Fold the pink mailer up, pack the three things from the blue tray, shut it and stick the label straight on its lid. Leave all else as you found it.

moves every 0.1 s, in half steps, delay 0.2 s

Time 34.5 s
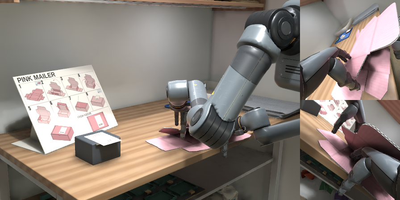C514 R563626585473593525432463564096t517487622i529602624m506607625r482607621e682579564 L534611584503599513482513403084t517503624i528403625m506403625r483403621e539570467

hold
Li499506501
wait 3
Rm500493502
hold
hold
Li499507502
hold
hold
Rm500492502
hold
hold
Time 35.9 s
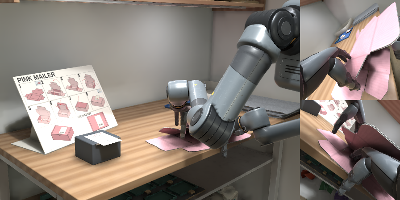C514 R563626585473593525432463564096t517487622i529602624m506607624r482607621e682579564 L534611584503599513482513403083t517503624i528404625m506403625r483403621e539570467

hold
hold
hold
hold
Rm500492501
Li499507501
hold
hold
hold
Li499506500
Rm500492502
hold
hold
hold
Li499507502
hold
hold
hold
Li499507501
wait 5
Li499508502
Rm500491502
hold
hold
Li499507501
hold
hold
hold
Li499507500
hold
hold
hold
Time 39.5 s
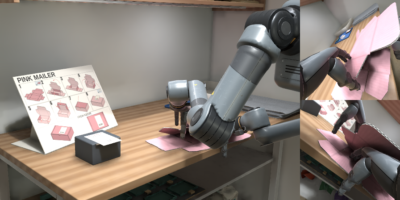C514 R563626585473593525432463564096t517487622i529602624m506607625r482607621e682579564 L534611584503599513482513403083t517503624i528404625m506403625r483403621e539570467

hold
L491510500
L472488502489500495500
L451464509489498490500i499508502
L442454518493492487500
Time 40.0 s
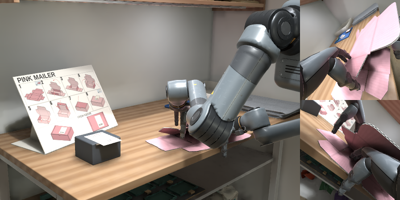C514 R563626586473593525432463564096t517487622i529601624m506606625r482607621e682579564 L531609584506599510482510402082t517503624i528406625m506403625r483403621e537569468

L439460527495484484500i500503501
Rm500493501 L439474536496478482500i500500501
R504516502495500493500m500493501 L440488544497476483500i500496499
R502504501496500496500 L442504552500476487500i501494499
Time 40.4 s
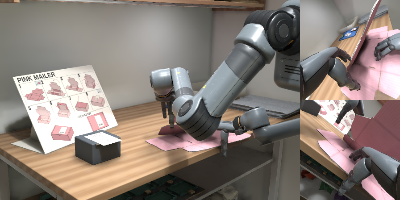C514 R563626586473593525432463564096t517487622i529601625m506606625r482607621e682579564 L520601589515598508493509401080t517503624i527410626m506403625r483403621e531567476

R502494501499500497500m500494501 L449512553501480489500
R503490499500500500500 L462512544501486494500
R501488498m500503500 L477508529501490498500
Rm500506499e498496508 L488504514500494500500
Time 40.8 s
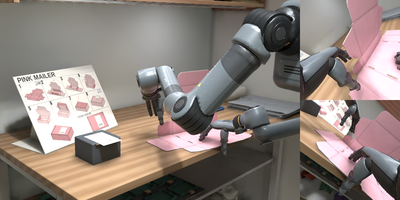C514 R563624586473593525432463564093t517487622i528593626m506600626r482607621e682579564 L510603600523597510509508401083t517503624i528404625m506403625r483403621e529567487

R500496500i501510499m500506499 L496502504
Ri501514497m500504499
Ri501513497
L500500500
